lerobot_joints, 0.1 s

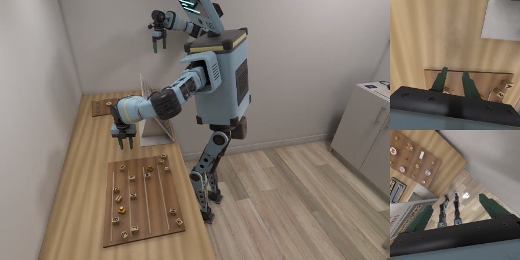R joints 108 34 -72 90 -84 111 -121, 481 -184 357, 0 0 -100, 0 -100 0, 110. L joints 84 98 -97 114 -98 67 -45, 277 529 75, -1 0 -100, -89 -46 0, 36. Torso joints 503. Base. Camera -423 1307 849, 32 -77 -56, -92 -40 2
{"right_j1.pos": 107.8, "right_j2.pos": 33.7, "right_j3.pos": -72.1, "right_j4.pos": 90.3, "right_j5.pos": -83.8, "right_j6.pos": 111.4, "right_j7.pos": -121.4, "right_grip.pos": 100, "left_j1.pos": 83.9, "left_j2.pos": 97.7, "left_j3.pos": -97.2, "left_j4.pos": 114.1, "left_j5.pos": -98.3, "left_j6.pos": 67.5, "left_j7.pos": -44.6, "left_grip.pos": 33, "t1.pos": 503.3, "forward.pos": 0.0, "left.pos": 0.0, "turn_left.pos": 0.0}

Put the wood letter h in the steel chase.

{"right_j1.pos": 108.2, "right_j2.pos": 33.7, "right_j3.pos": -72.0, "right_j4.pos": 90.4, "right_j5.pos": -83.8, "right_j6.pos": 111.5, "right_j7.pos": -121.3, "right_grip.pos": 100, "left_j1.pos": 84.3, "left_j2.pos": 107.5, "left_j3.pos": -100.0, "left_j4.pos": 116.3, "left_j5.pos": -97.7, "left_j6.pos": 64.7, "left_j7.pos": -54.3, "left_grip.pos": 33, "t1.pos": 502.1, "forward.pos": -0.1, "left.pos": 0.1, "turn_left.pos": 0.0}
